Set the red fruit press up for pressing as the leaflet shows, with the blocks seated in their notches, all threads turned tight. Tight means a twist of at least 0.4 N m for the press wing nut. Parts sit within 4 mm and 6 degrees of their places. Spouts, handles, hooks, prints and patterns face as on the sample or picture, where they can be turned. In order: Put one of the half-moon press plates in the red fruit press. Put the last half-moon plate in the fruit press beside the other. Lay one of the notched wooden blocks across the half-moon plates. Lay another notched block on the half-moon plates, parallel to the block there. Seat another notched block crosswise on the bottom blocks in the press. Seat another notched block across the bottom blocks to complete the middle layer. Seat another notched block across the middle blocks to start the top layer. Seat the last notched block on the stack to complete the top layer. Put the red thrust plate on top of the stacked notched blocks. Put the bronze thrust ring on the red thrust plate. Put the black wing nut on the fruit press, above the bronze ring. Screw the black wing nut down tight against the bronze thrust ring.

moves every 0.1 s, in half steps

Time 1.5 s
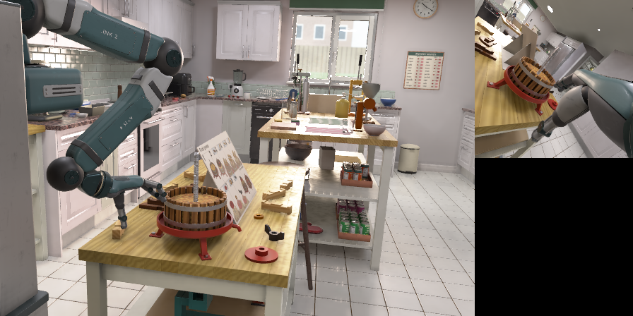C512 R443596512533588534568453556096t515488623i521606624m504606625e455500517

hold
R500498500
Re501500502
R501500502e504500502
R501502502e504502502
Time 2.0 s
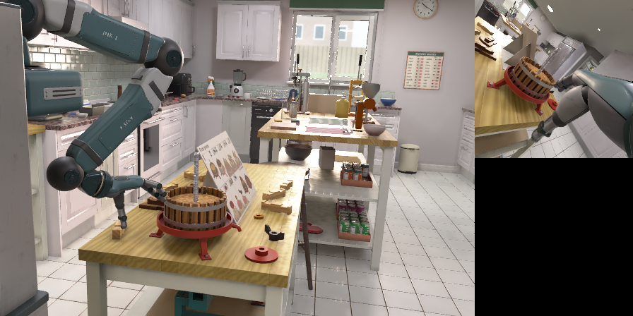C512 R443596512533588534568453556096t515488623i521606624m504606625e455500517

Re502502503
hold
hold
hold
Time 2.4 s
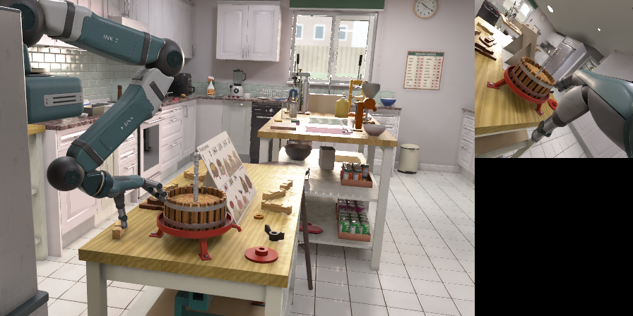C512 R443596512533588534568453556096t515488623i521606624m504606625e456500518

hold
R511496498497502502500t500503501i500497501m500496500
R522488494494506501500t500512501i500488501m500488500
R539478491491508501500m500488500
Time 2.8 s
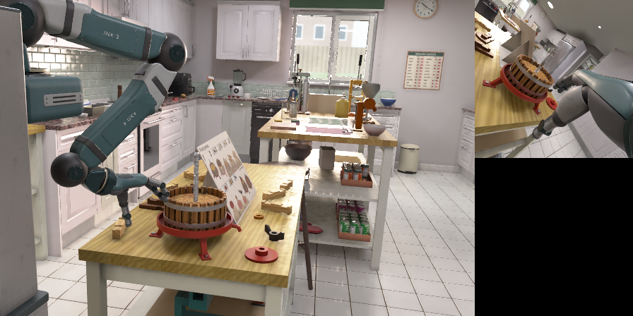C512 R445595512533589532569455556095t515492624i521601626m504602625e457497517

R553472487488512500500t500513500i500488500m500488500
R571462486485514502500t500511500i500490500m500488500
R585454482481516504500t500512500i500488500m500488500
R593448477480516505500t500514500i500489500m500488500
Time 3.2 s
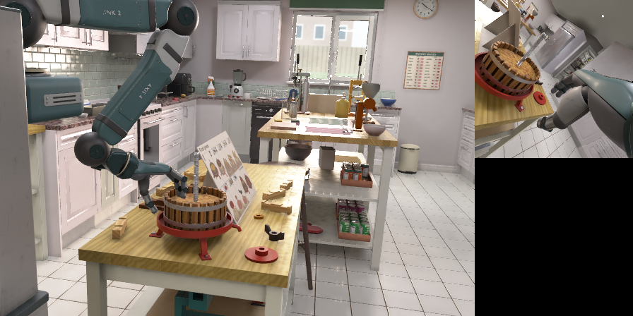C512 R462586508533593517576463553059t515509624i521584626m504584625e465477508

R596448470480514505500t500511500i500490500m500489500
R595448464481514507500t500509499i500495499m500497499
R593448456482514509500t500501500i500496500m500496500
R589450449482514509500t500506499i500494499m500497499
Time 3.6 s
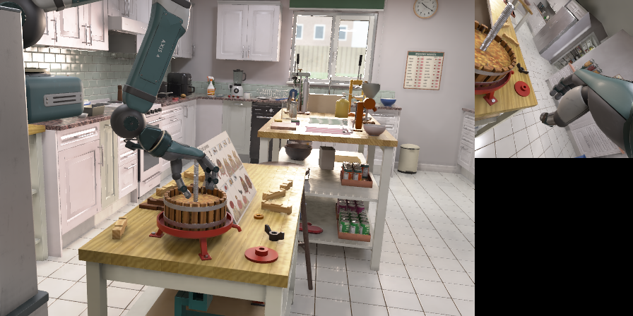C512 R482576499529596500583474549043t515518624i521576625m504577625e465449492

R586452442483514510500t501519496i500485498m500491499
R583452436483514510500t500505500i500496500m500498500
R581452433485512509500t500495501i500505501m500502501
R579454430486512511500m500504501
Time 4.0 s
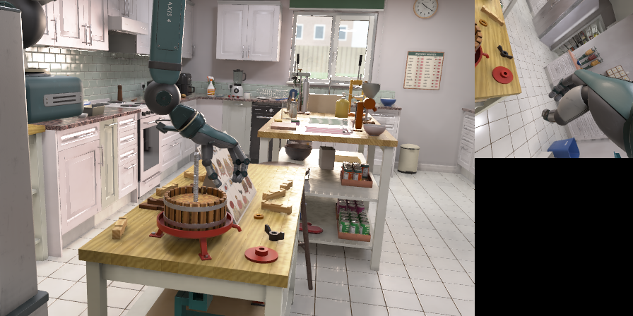C512 R499566486522597487589486544034t515523624i521572625m504574625e458431477

R577456426487512513500t500492501
R571456420487510513500
R564456415488510512500
R557458412490510511500
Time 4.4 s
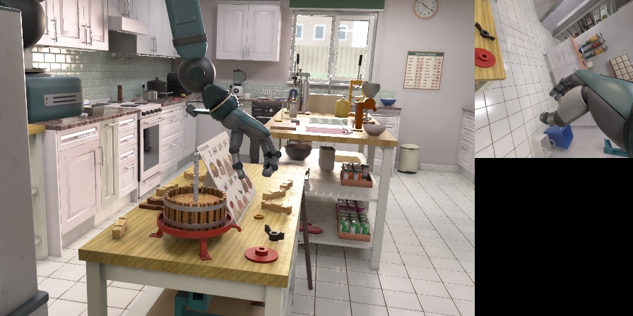C512 R513556469511597477593498537042t515518624i521575626m504575625e452423466

R554458407491510512500
R551458402491510512500
R547460400491510512500
R544460399493510511500
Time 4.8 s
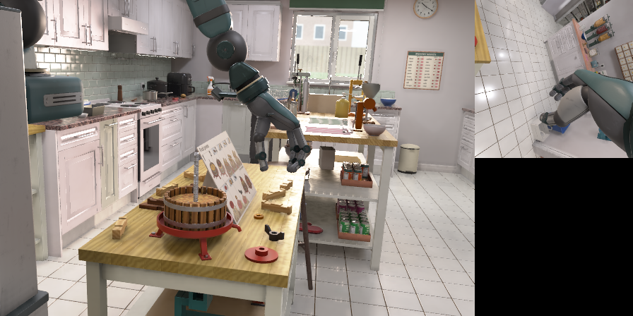C512 R522549452502596472595507531042t515518624i521575626m504575625e449420457

R542460398494510513500
R539460398494508513500
R533462396496508512500
R525462394496508512500
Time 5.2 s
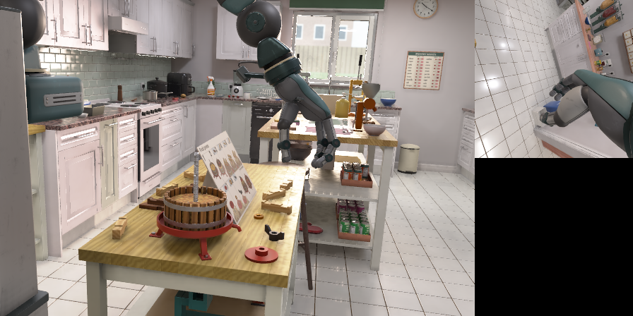C512 R531539428490594468595519523042t515518624i521575626m504575625e449421449

R517464392496508512500
R509464390497508511500
R505464388497508511500
R503464389498508513500
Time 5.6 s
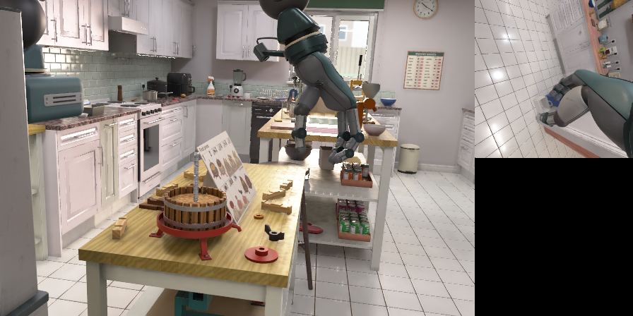C512 R533532405479592467595527517042t515518624i521575626m504575625e449424441

R503466389500508512500
R503466391499506510500
R502468398499506510500
R501472411501504509500
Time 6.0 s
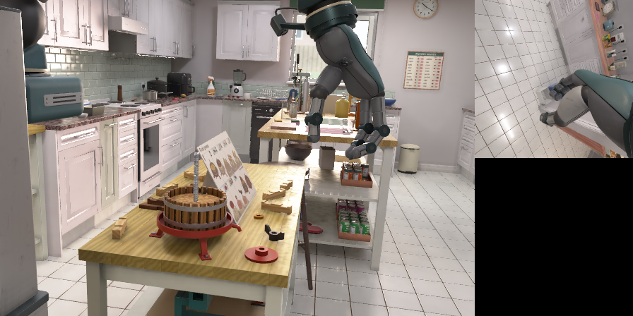C512 R533524383470590469593535513042t515518624i521575626m504575625e451429431

R501476427500504507500
R501484448500502504500
R501490467
R500494484501500502500
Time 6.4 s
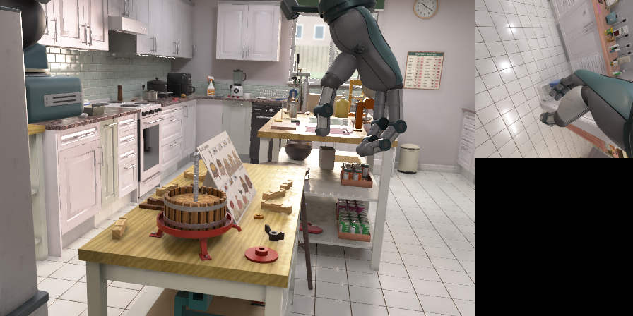C512 R534521374467589469592538512042t515518624i521575626m504575625e453435426

hold
R499500498500500500500
hold
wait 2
R500504500
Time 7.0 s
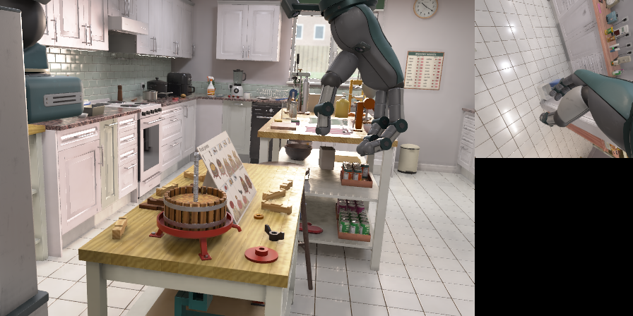C512 R534521373467589470592538512042t515518624i521575626m504575625e453435425

R500516500e500514500
R498530501e500530500
R498544501e500542500
R500552500e502546499
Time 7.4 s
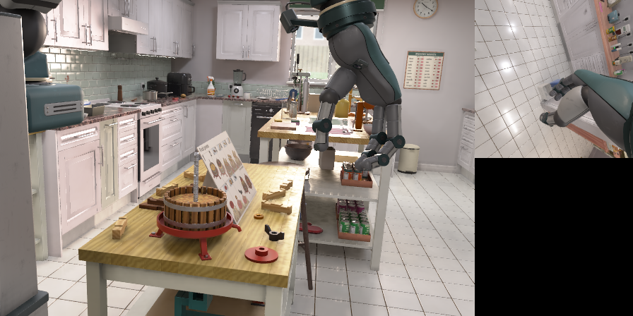C512 R533527373467589470592538512042t515518624i521575626m504575625e453440425

R500548500e502544499
R500542500e500542500
R500540500e500542500
R500542500e500542500
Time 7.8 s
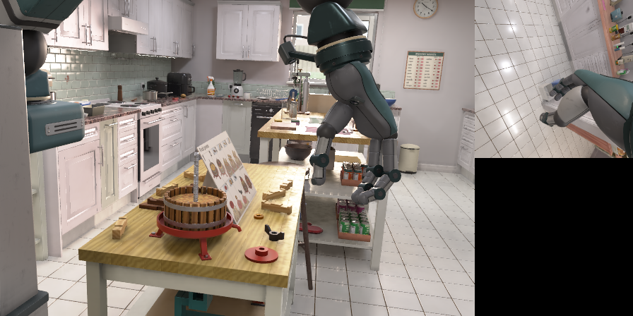C512 R533537373467589470592538512042t515518624i521575626m504575625e453450425

R500540500e500540500
R500538500e498540501
R500538500e498540501
R500532500e498538501
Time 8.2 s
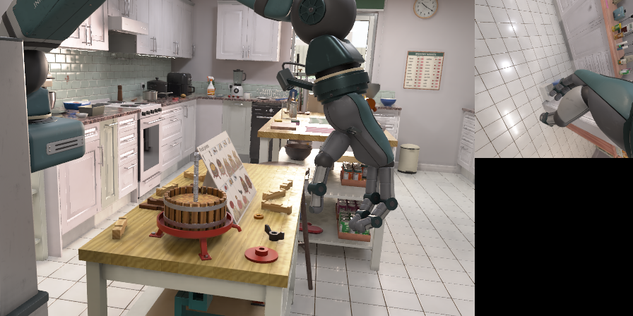C512 R533546373467589470592538512042t515518624i521575626m504575625e453459425

R500518500e497528502
hold
hold
hold
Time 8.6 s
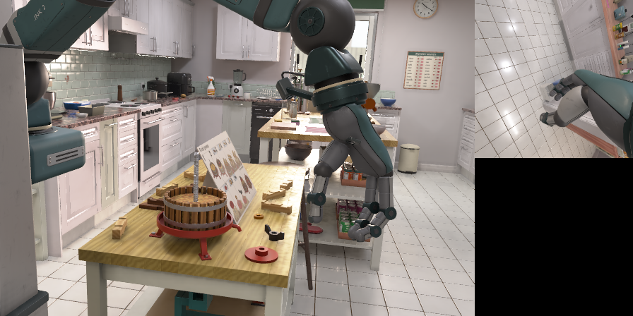C512 R533548373467589470592538512042t515518624i521575626m504575625e453462426

hold
hold
B500500501
B500500506
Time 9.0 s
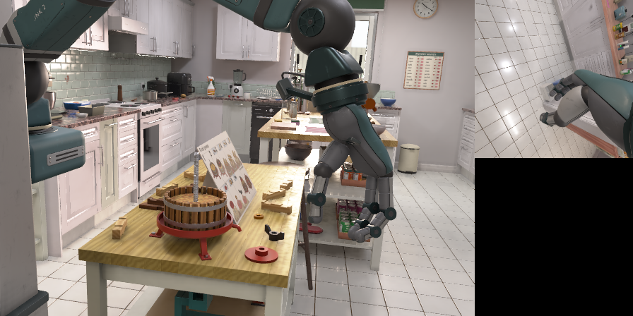C512 R534548373467589470592538512042t515518624i521575626m504575625e453462426

B500500513
B500500521
R499502503 B500500527
B500500533
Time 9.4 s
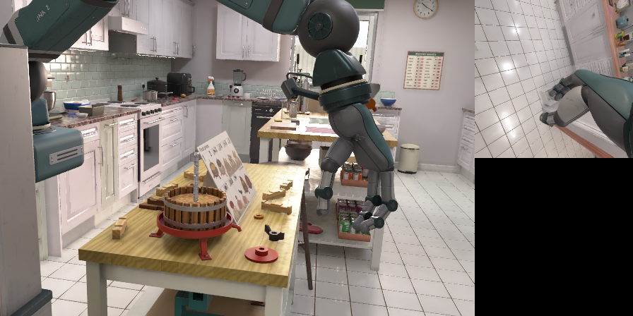C512 R538548383469589468591538518042t515518624i521575626m504575625e454462429

R501500502 B500500539
B500500546
B500500551
B500500557
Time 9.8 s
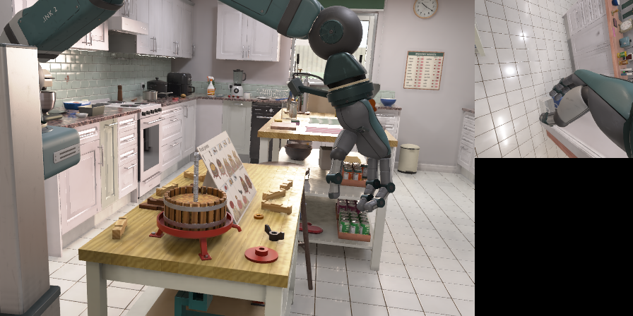C512 R545548401473589464588538529042t515518624i521575626m504575625e456462438

B500500561
B500500566
R501500502 B500500570
B500500575
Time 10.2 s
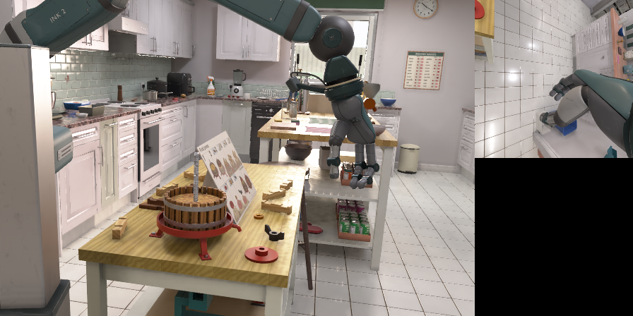C512 R551548436481589459579538547042t515518624i521575626m504575625e456462450

B500500578
B500500581
B500500583
B500500585
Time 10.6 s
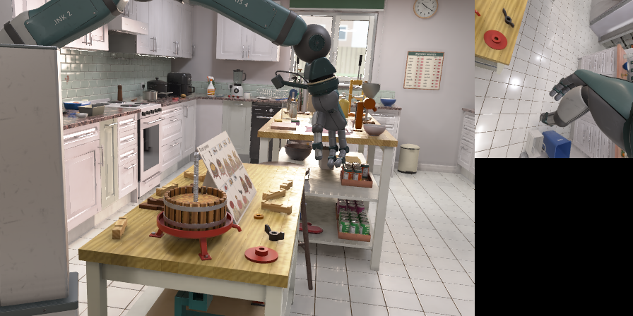C512 R549548475492589456566538565042t515518624i521575626m504575625e453462466

B500500586
R498500502 B500500587
B500500587
B500500587
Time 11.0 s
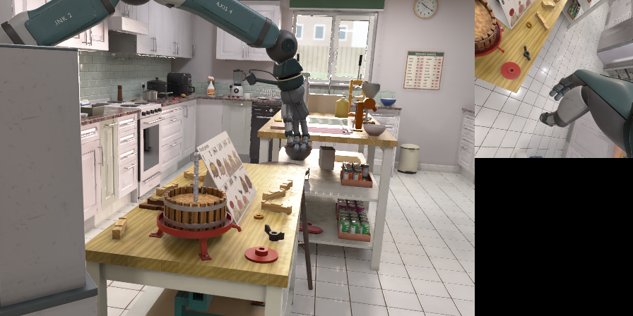C512 R536548515503589455547538579042t515518624i521575626m504575625e446462482

B500500586
B500500584
B500500582
B500500580
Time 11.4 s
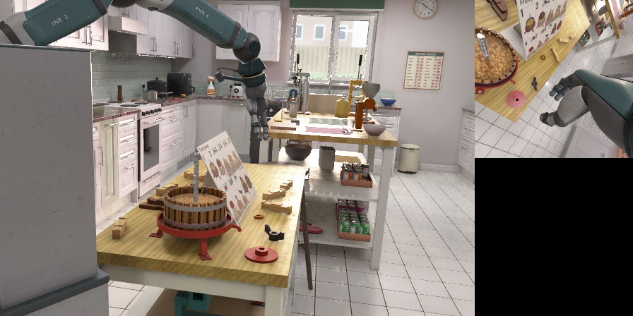C512 R514548549514589457526538589042t515518624i521575626m504575625e436462495

B500500577
R500500500 B500500573
B500500569
B500500564
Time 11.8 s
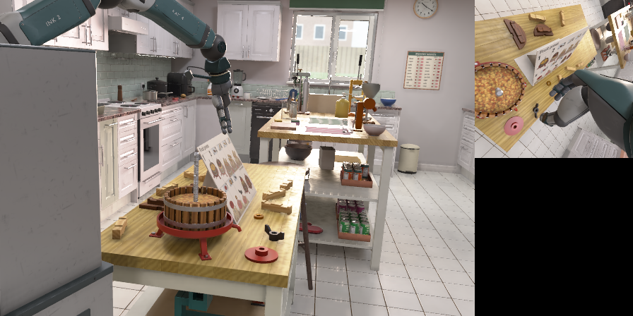C512 R490548573523589461507538592042t515518624i521575626m504575625e424462503

B500500560
R502500499 B500500554
B500500549
B500500543
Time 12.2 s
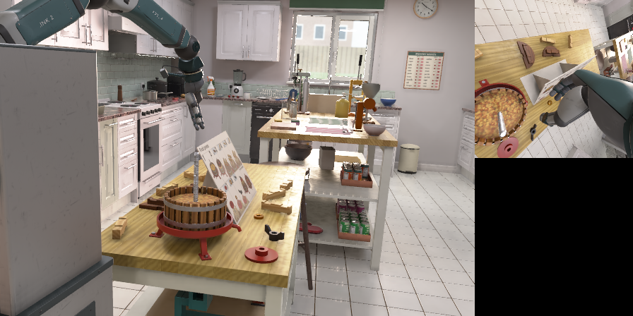C512 R469548587529589465492538592042t515518624i521575626m504575625e415462508

B500500537
B500500531
B500500524
R502498499 B500500517
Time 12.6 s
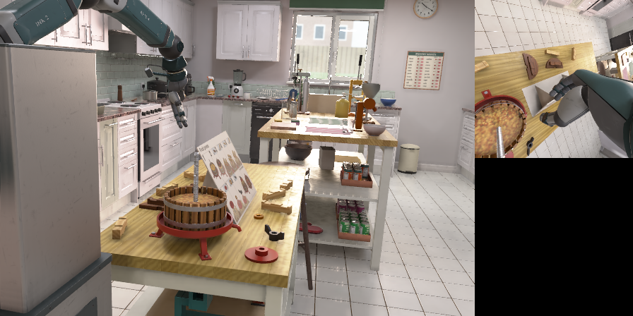C512 R457548593532589468484538591042t515518624i521575626m504575625e409462510

B500500510
R502500499 B499500504
B492500501
B479500499
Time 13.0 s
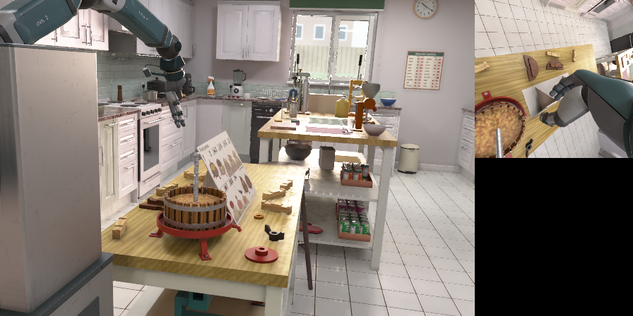C512 R456548594532589468483538591042t515518624i521575626m504575625e409462510

B465500499
B454500499
B445500499
B439500499
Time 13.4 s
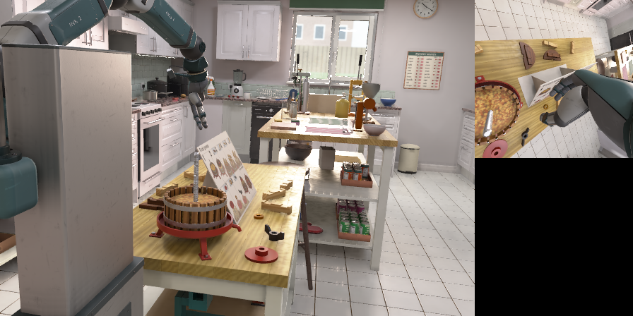C512 R478548589532589468484538591042t515518624i521575626m504575625e427462506

B437500499
B438500499
B443500499
B451500499
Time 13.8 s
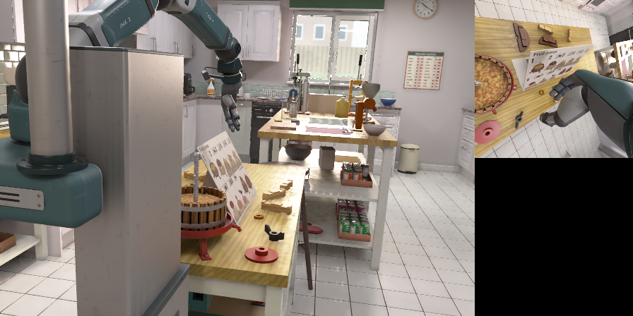C512 R504548583532589468484538591042t515518624i521575626m504575625e452462501

B462500499
B475500499
B489500500
hold
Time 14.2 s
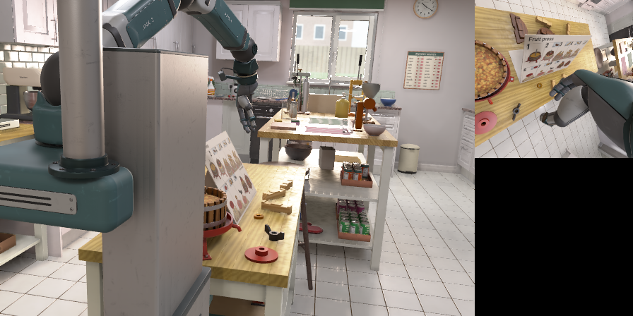C512 R513548581532589468484538591042t515518624i521575626m504575625e464462498

hold
hold
hold
hold
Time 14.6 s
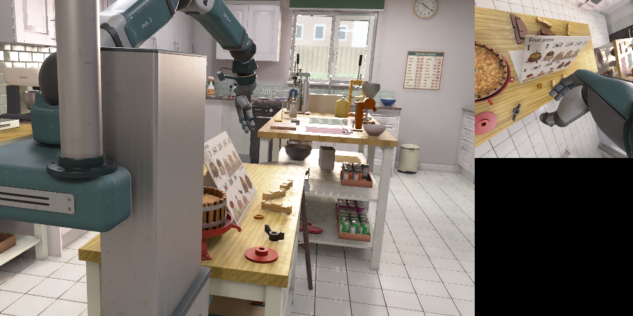C512 R512548581532589468484538591042t515518624i521575626m504575625e463462498

hold
E499500
E485505
E458515
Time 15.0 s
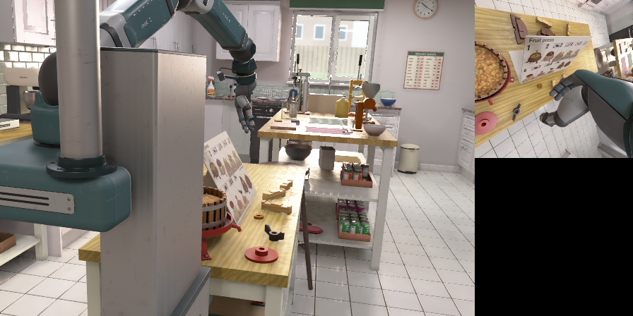C512 R512548581532589468484538591042t515518624i521575626m504575625e463462498

E424527
E392538
E370546
E360549
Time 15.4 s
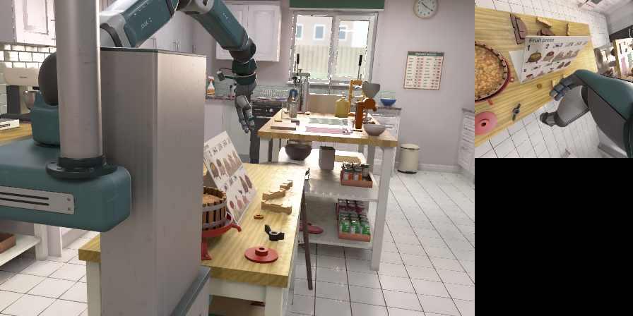C512 R512548581532589468484538591042t515518624i521575626m504575625e463462498

E367546
E387539
E420528
hold
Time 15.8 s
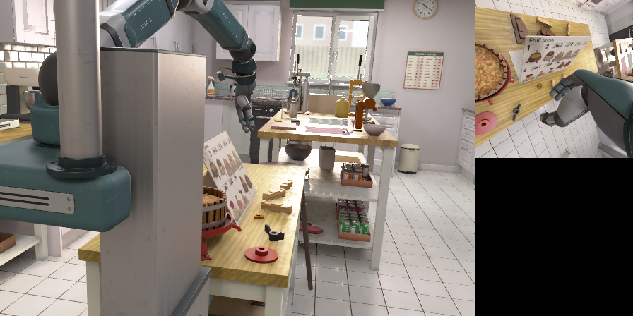C512 R512548581532589468484538591042t515518624i521575626m504575625e463462498

hold
hold
hold
hold
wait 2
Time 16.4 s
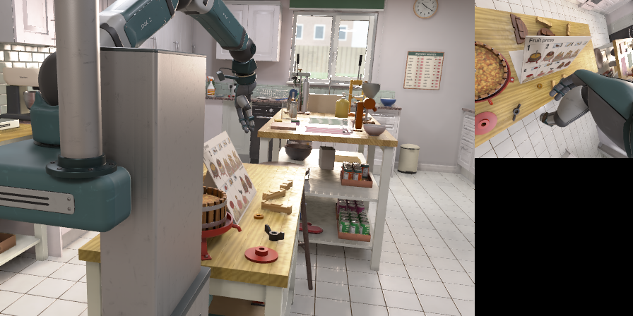C512 R512548581532589468484538591042t515518624i521575626m504575625e463462498

R491500505502502500500
R480502514504504502500
R463504524506508503500
R448504535510512503500
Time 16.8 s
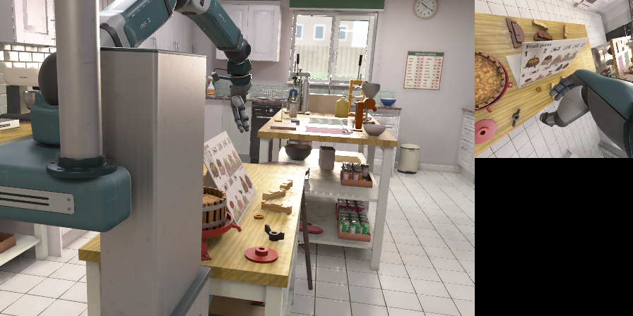C512 R506549585529591470487535593042t515518624i521575626m504575625e462462499

R431506545514516505500
R420508552515518508500
R412510559517520510500
R407510563517520512500
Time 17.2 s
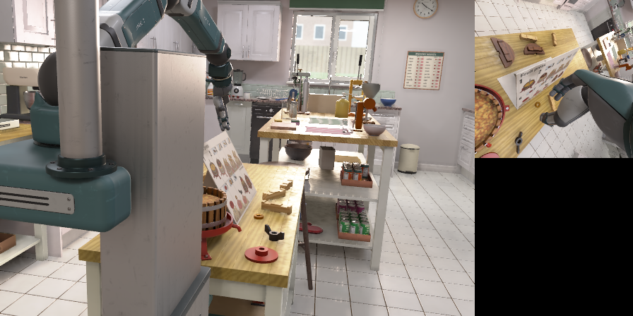C512 R489551597520595477498524597042t515518624i521575626m504575625e456463502

R405508563519520514500
R405508561519520514500
R405508561519520516500
R405510563518520518500
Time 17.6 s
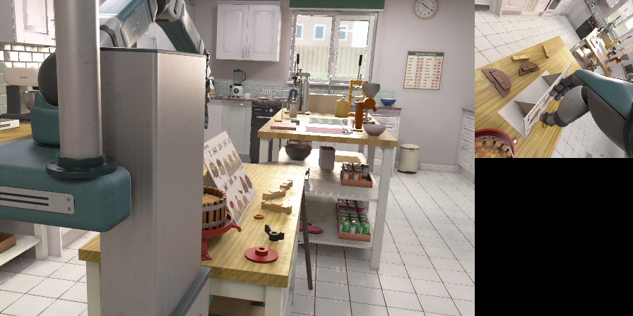C512 R469553610506599488511512599042t515518624i521575626m504575625e448465507

R407510563518520518500
R409512561516518520500
R416520554514518518500
R427534547514516518500
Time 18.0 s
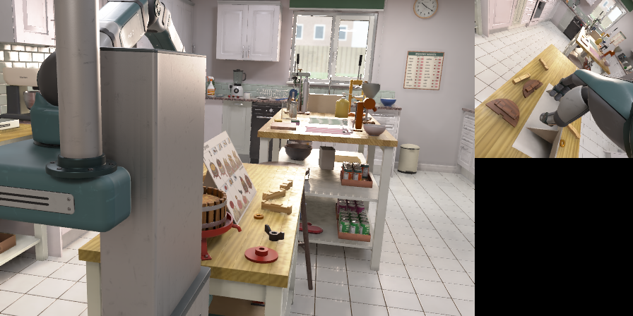C512 R451557623492600499524503597042t515518624i521575626m504575625e442472512

R442550536511512513500
R457566528509508511500
R474586518505506507500
R485600509
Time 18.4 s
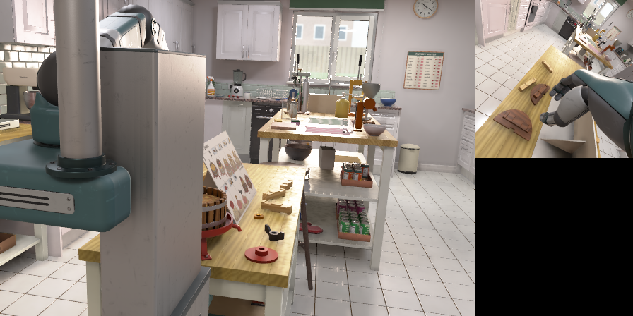C512 R443572628485599504529501596042t515518624i521575626m504575625e438482517

R494610503
R498612500502500500500
R500610498
R502604498
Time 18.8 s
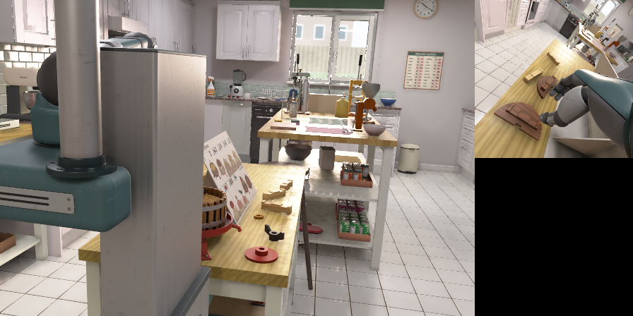C512 R442593628485599504529500596042t515518624i521575626m504575625e438497521

R502590500
R500572500
R500550500
R500534498
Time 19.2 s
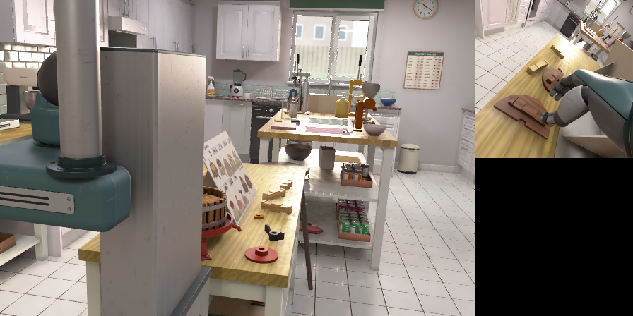C512 R442609629485599505529500596042t515518624i521575626m504575625e438511523

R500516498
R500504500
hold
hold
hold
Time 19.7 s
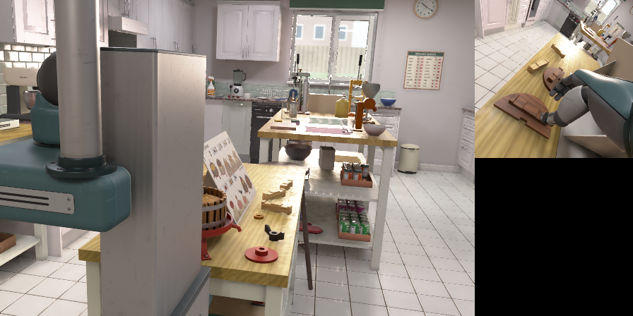C512 R442611628485599505529500596042t515518624i521575626m504575625e438513523

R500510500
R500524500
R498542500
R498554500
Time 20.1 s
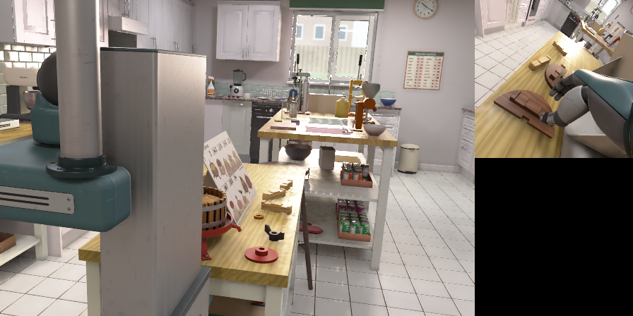C512 R442617628485599505529500596042t515518624i521575626m504575625e438518522

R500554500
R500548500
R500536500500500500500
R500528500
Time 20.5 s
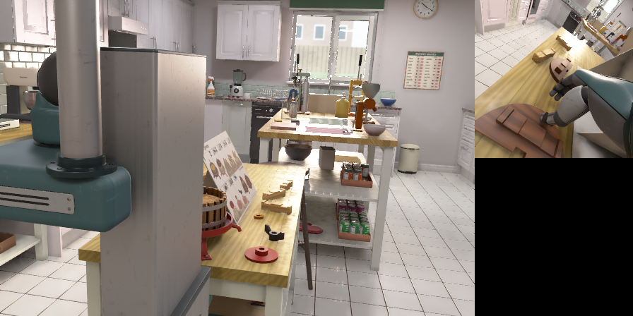C512 R442626629485599504529500596042t515518624i521575626m504575625e438532520

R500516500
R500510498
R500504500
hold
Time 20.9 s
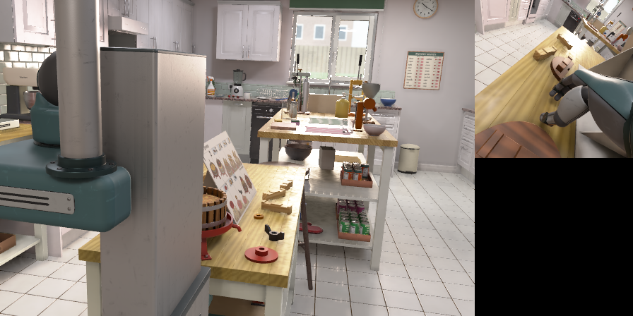C512 R442628628485599504529500596042t515518624i521575626m504575625e438537519

hold
hold
hold
R501494492
R500486482
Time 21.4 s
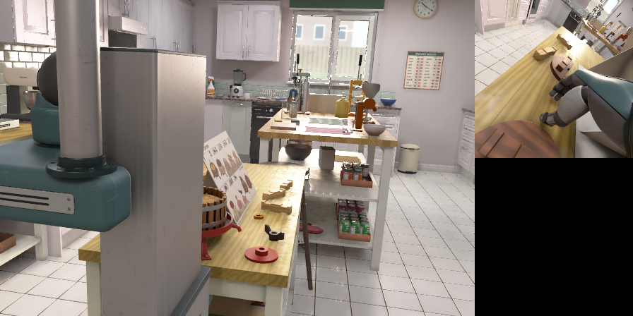C512 R442628628485599504529500596042t515518624i521575626m504575625e438534520

R499474466500502502500
R499464450500504502500
R501452434502504502500
R499450426500504502500
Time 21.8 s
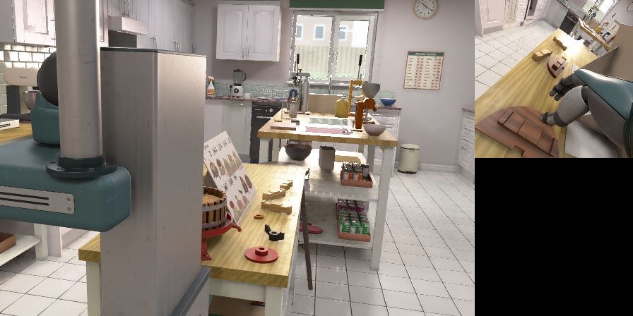C512 R442619616484598507532499595042t515518624i521575626m504575625e439509522

R499454430500504504500
R498462441498504504500
R498472458498504502500
R499482472
